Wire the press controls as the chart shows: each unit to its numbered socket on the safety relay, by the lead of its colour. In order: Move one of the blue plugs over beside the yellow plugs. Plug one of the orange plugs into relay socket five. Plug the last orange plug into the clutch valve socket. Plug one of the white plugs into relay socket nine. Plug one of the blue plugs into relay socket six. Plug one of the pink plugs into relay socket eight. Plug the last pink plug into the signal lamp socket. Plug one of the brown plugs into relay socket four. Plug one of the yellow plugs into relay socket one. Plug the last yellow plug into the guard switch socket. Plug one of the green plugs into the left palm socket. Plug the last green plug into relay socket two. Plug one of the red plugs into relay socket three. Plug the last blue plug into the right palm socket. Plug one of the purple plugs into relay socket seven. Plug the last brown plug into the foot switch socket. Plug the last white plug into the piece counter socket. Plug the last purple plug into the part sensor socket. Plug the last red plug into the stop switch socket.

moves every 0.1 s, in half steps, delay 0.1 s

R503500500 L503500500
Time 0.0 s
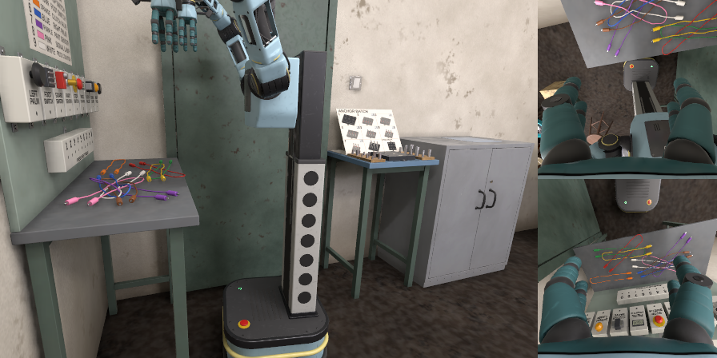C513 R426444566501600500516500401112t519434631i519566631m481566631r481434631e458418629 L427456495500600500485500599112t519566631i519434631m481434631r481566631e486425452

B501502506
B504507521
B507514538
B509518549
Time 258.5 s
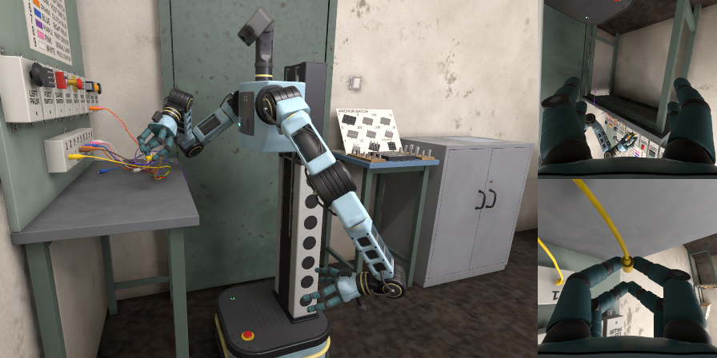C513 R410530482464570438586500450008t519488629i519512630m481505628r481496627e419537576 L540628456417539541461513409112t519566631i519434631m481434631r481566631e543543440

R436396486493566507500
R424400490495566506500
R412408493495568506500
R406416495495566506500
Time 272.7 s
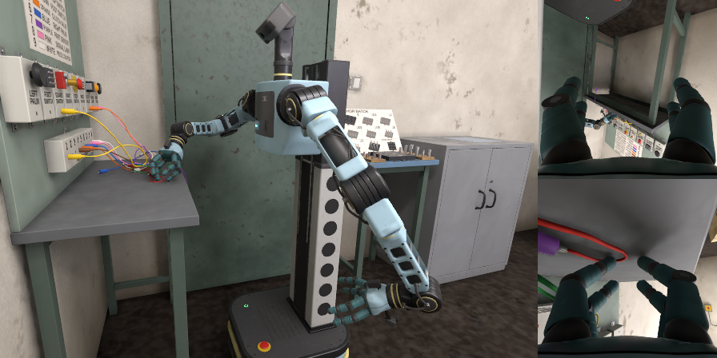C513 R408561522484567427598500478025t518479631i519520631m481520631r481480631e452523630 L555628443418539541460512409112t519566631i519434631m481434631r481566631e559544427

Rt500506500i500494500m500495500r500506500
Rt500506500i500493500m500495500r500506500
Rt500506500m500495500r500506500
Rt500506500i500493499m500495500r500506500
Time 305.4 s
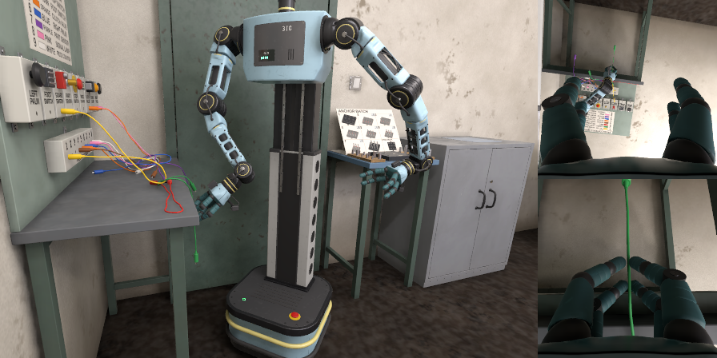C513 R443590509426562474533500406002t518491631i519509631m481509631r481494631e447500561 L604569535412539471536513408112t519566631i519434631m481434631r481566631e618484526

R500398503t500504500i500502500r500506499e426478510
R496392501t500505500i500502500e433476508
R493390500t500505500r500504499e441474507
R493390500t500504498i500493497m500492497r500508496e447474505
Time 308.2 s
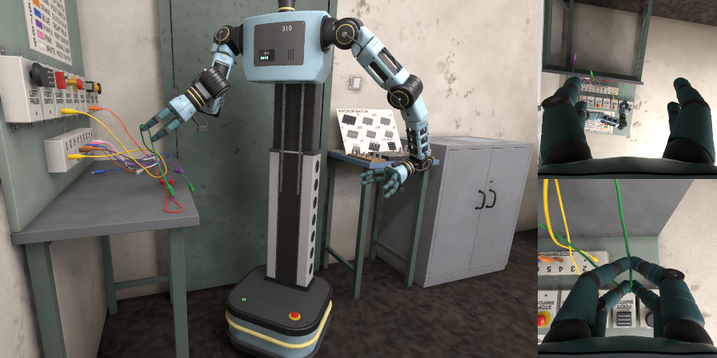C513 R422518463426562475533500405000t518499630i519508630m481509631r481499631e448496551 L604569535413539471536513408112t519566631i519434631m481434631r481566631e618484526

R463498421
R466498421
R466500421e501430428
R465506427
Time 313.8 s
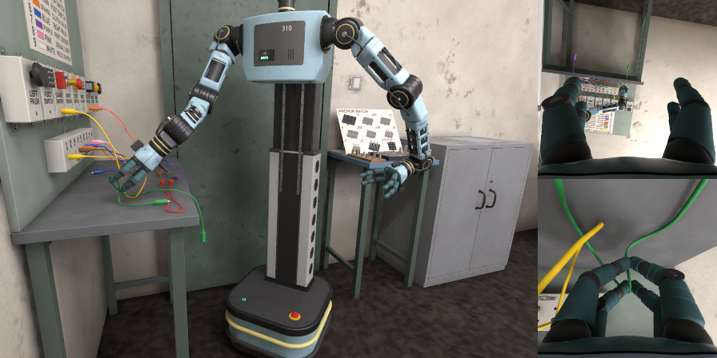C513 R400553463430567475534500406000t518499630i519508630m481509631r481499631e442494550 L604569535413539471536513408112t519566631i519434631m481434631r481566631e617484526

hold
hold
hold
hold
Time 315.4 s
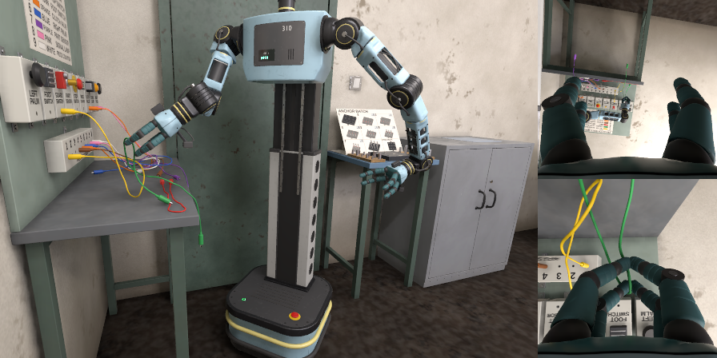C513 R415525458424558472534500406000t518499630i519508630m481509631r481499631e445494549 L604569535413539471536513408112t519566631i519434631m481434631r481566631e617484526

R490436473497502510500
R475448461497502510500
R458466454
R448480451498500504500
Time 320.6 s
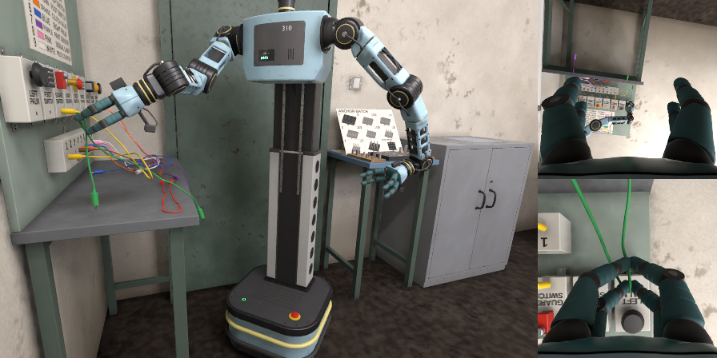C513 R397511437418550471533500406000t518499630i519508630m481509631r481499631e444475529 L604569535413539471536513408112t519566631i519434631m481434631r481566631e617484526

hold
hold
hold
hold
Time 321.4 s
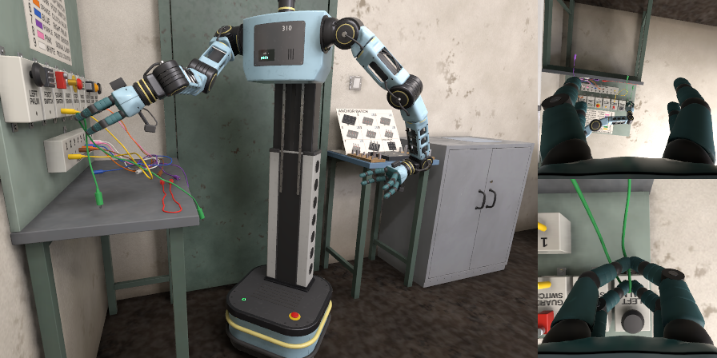C513 R397511437418550471533500406000t518499630i519508630m481509631r481499631e444475529 L604569535413539471536513408112t519566631i519434631m481434631r481566631e617484526

hold
hold
hold
hold
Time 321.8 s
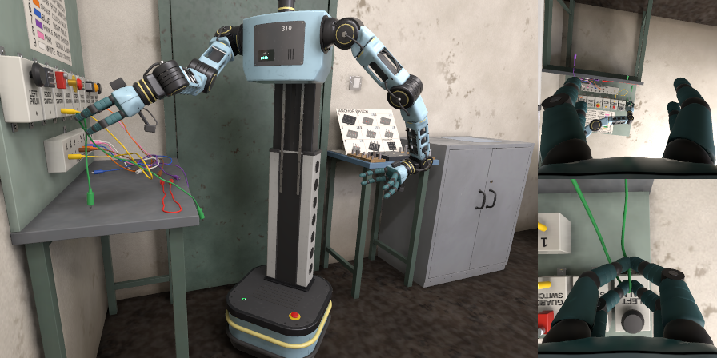C513 R397511437418550471533500406000t518499630i519508630m481509631r481499631e444475529 L604569535413539471536513408112t519566631i519434631m481434631r481566631e617484526

hold
hold
R490516497
R487534495
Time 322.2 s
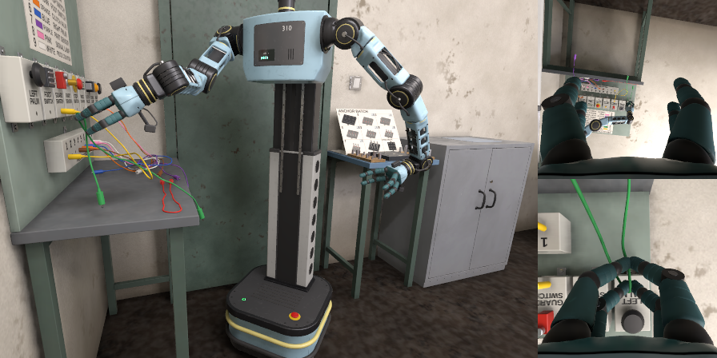C513 R397511437418550471533500406000t518499630i519508630m481509631r481499631e444475529 L604569535413539471536513408112t519566631i519434631m481434631r481566631e617484526

R498548504
R514552520500500497500
R527550535502500496500
R533546543503500493500
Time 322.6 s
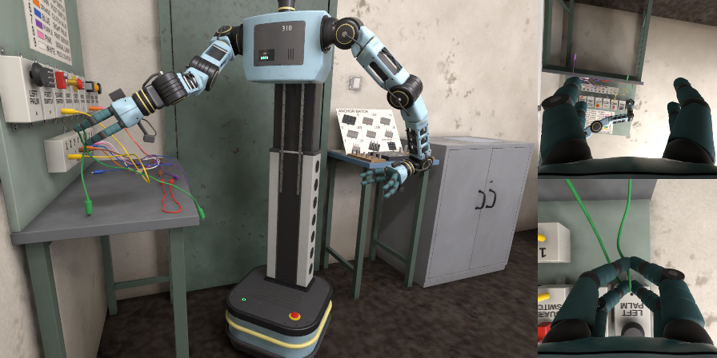C513 R397520438419551471533500406000t518499630i519508630m481509631r481499631e446476529 L604569535413539471536513408112t519566631i519434631m481434631r481566631e617484526

R535544546503500493500
R535544546503500493500
R536544543503500493500
R534544545503500493500
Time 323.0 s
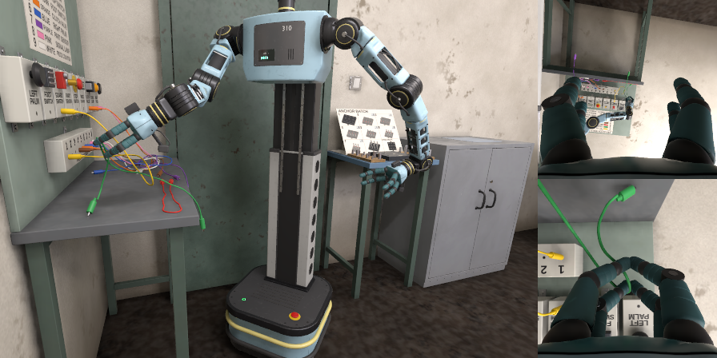C513 R403527445421554472533500406000t518499630i519508630m481509631r481499631e446483535 L604569535413539471536513408112t519566631i519434631m481434631r481566631e617484526

R533546543503500490500
R530548542503500490500
R528550539504500488500e501524529
R525552539504500485500
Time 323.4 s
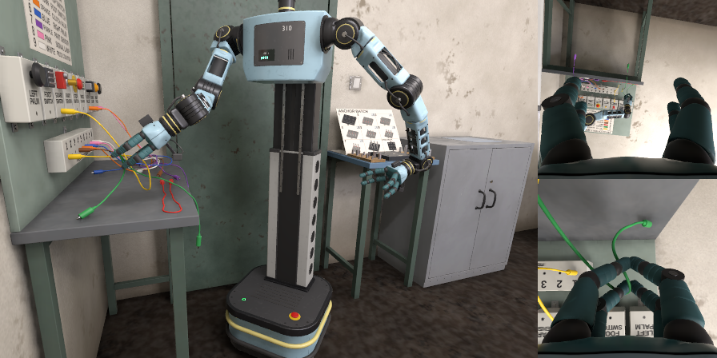C513 R409535452424558473534500406000t518499630i519508630m481509631r481499631e447490542 L604569535413539471536513408112t519566631i519434631m481434631r481566631e617484526

R524554537506500484500
R524556537507500483500
R523556535507500483500
R520552535506500484500
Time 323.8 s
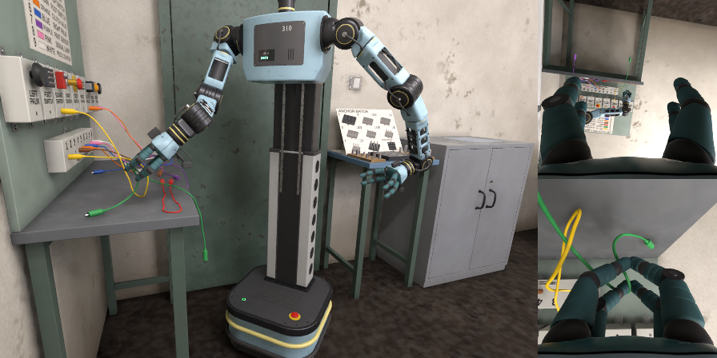C513 R414545458429566475534500406000t518499630i519508630m481509631r481499631e447494547 L604569535413539471536513408112t519566631i519434631m481434631r481566631e618484526

R513536525504500488500
hold
hold
hold
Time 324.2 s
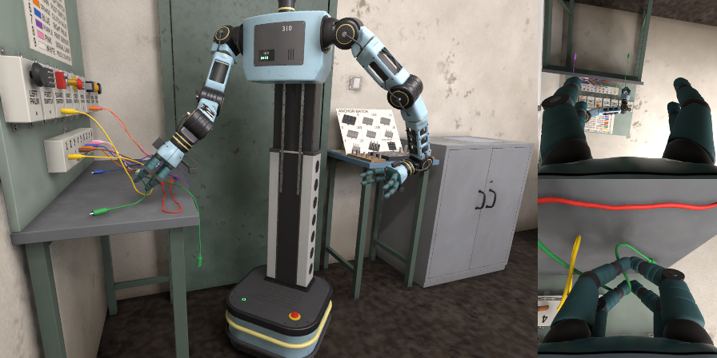C513 R417552463435572477534500406000t518499630i519508630m481509631r481499631e448496550 L604569535413539471536513408112t519566631i519434631m481434631r481566631e618484526

hold
hold
hold
hold
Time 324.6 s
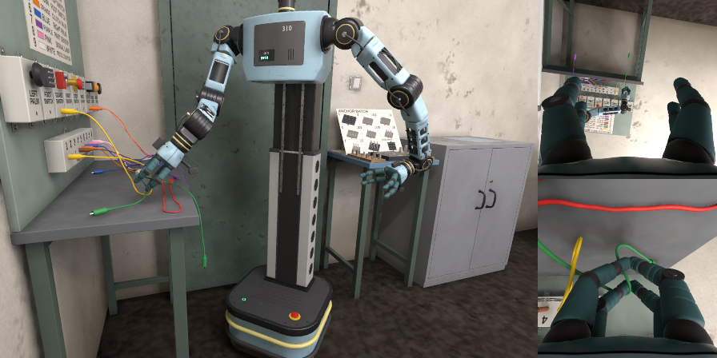C513 R417552463435572477534500406000t518499630i519508630m481509631r481499631e448496550 L604569535413539471536513408112t519566631i519434631m481434631r481566631e618484526

hold
hold
hold
hold
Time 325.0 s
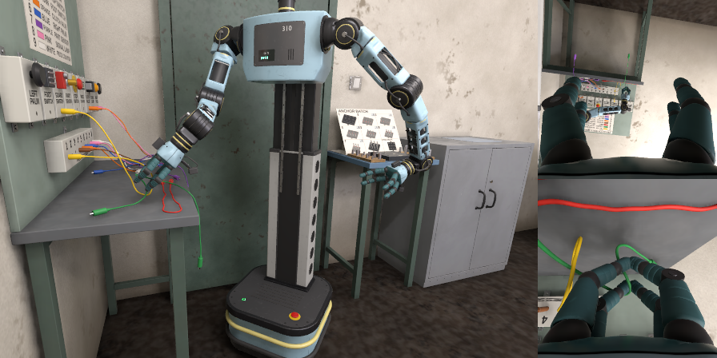C513 R417552463435572477534500406000t518499630i519508630m481509631r481499631e448496550 L604569535413539471536513408112t519566631i519434631m481434631r481566631e618484526

hold
hold
hold
hold
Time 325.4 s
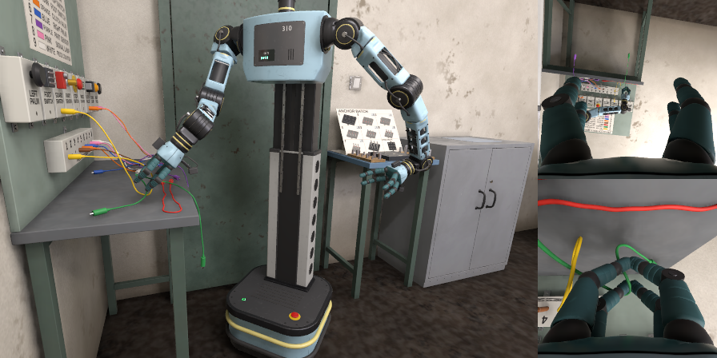C513 R417552463435572477534500406000t518499630i519508630m481509631r481499631e448496550 L604569535413539471536513408112t519566631i519434631m481434631r481566631e618484526

hold
hold
hold
R496506501504500485500
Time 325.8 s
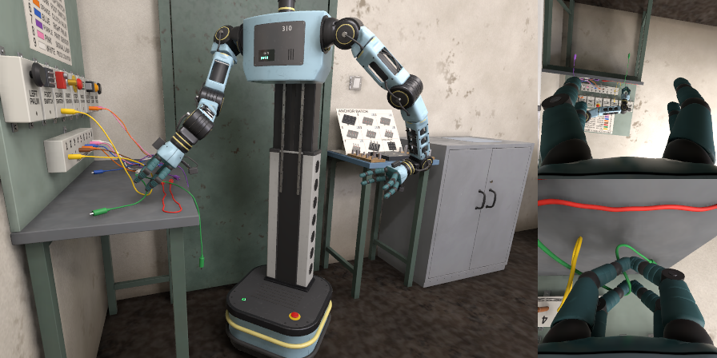C513 R417552463435572477534500406000t518499630i519508630m481509631r481499631e448496550 L604569535413539471536513408112t519566631i519434631m481434631r481566631e618484526

R493512500511500470500t500516489i500470480m500469479r500529477
R492516499516500460500t500497498i500491494m500490493r500505493
R492518499516500457500t500482501i500514500m500513500r500480500
R490518500515500455500t500478501i500521501m500520500r500473500
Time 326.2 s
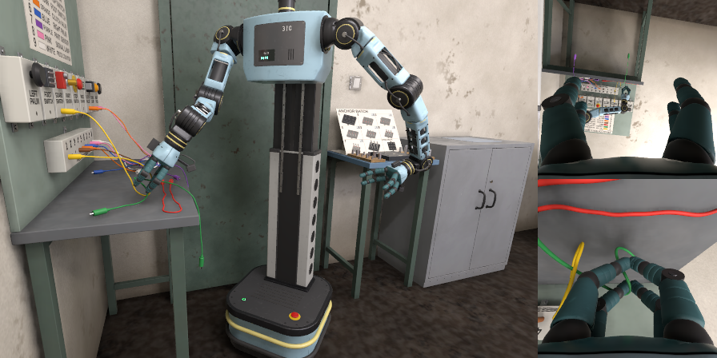C513 R416554463445582481534500406000t518497629i519508630m481508631r481498631e447494548 L604569535413539471536513408112t519566631i519434631m481434631r481566631e618484526

R490518500515500455500t500479502m500521501r500474501
R489518498515500455500i500513501m500513501r500484500
R492516499514500458500t500492501r500491500
R494510499509500471500
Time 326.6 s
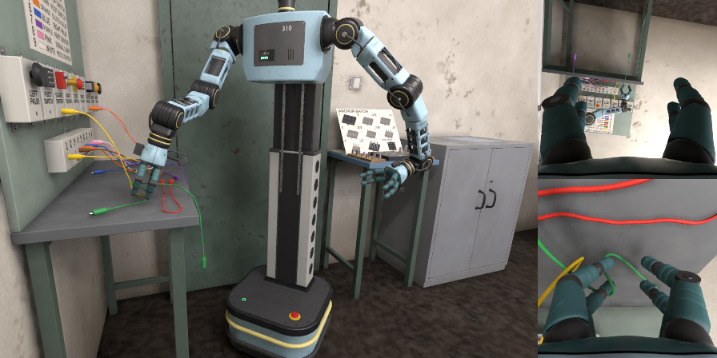C513 R415558462470595490534500406036t518474631i519526631m481527631r481473631e444488541 L604569535413539471536513408112t519566631i519434631m481434631r481566631e618484526

Rt500499500
hold
hold
Rr500501500
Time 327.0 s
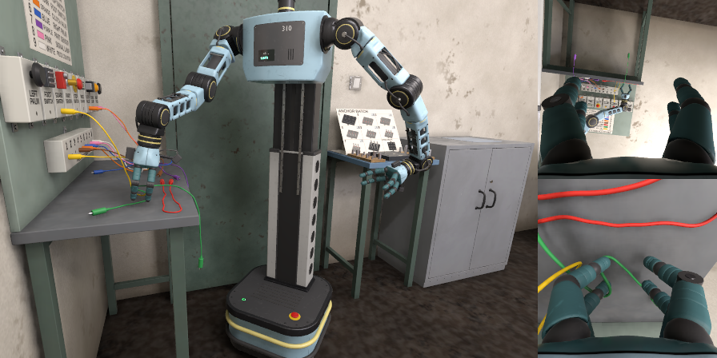C513 R415560462482598494534500406041t518471631i519528631m481528631r481469631e442483537 L604569535413539471536513408112t519566631i519434631m481434631r481566631e618484526

R500498503499500498500r500502500
R498486501501500494500
R497474502503500490500r500503500
R497466502505500487500
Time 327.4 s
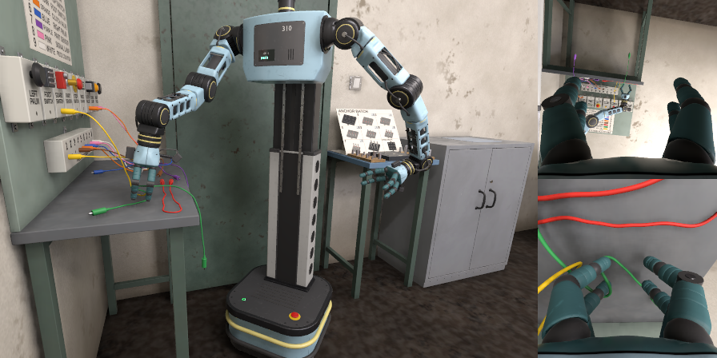C513 R415559462484598494534500406040t518472631i519528631m481528631r481470631e442483537 L604569535413539471536513408112t519566631i519434631m481434631r481566631e618484526

R497462502505500487500
R498456504505500489500
R500450503503500493500
R500446503
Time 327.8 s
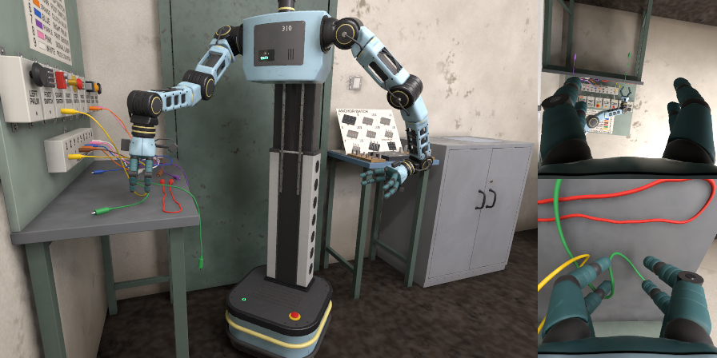C513 R415553462490599497534500406040t518472631i519528631m481528631r481471631e440482536 L604569535413539471536513408112t519566631i519434631m481434631r481566631e618484526

R500444503
R500442503
R500444503
R500460503
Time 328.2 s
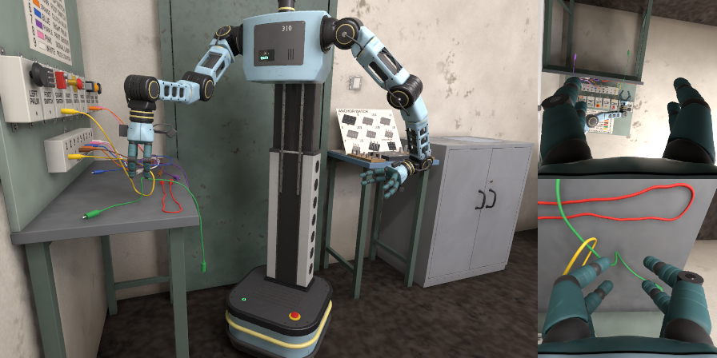C513 R415543462492600497534500406040t518472631i519528631m481528631r481472631e439483537 L604569535413539471536513408112t519566631i519434631m481434631r481566631e618484526

hold
hold
hold
hold
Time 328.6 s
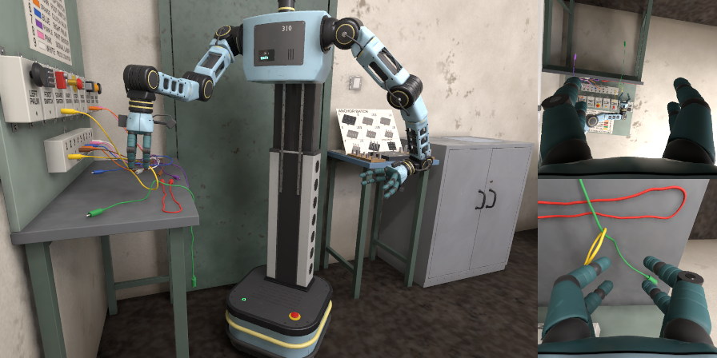C513 R415538462492600497534500406040t518472631i519528631m481528631r481472631e439483538 L604569535413539471536513408112t519566631i519434631m481434631r481566631e618484526

hold
hold
hold
hold
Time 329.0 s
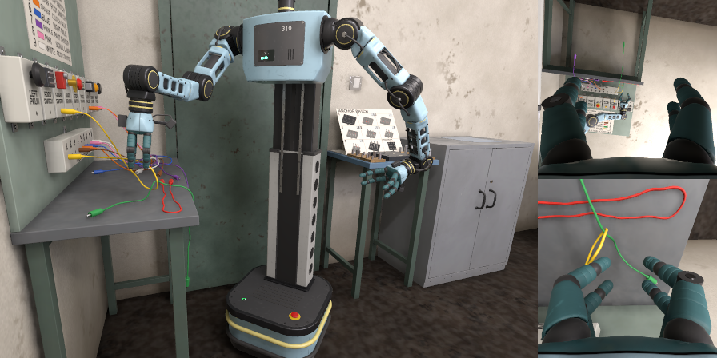C513 R415538462492600497534500406040t518472631i519528631m481528631r481472631e439483537 L604569535413539471536513408112t519566631i519434631m481434631r481566631e618484526

hold
hold
hold
hold
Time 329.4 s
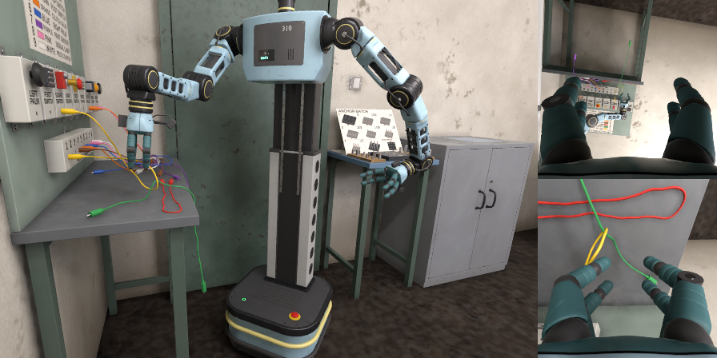C513 R415538462492600497534500406040t518472631i519528631m481528631r481472631e439483537 L604569535413539471536513408112t519566631i519434631m481434631r481566631e618484526

hold
hold
hold
hold
